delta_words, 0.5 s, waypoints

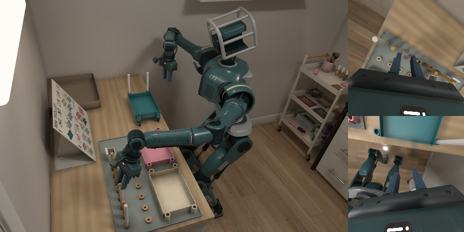R 14 826 1428, -1 100 0, -66 0 75, 34. L -149 876 679, -27 94 -20, -62 -1 79, 25. Base. Camera 1049, 4 61 79, 100 -7 0

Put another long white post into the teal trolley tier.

L left 1 down 33 tipaway 0 B500500500
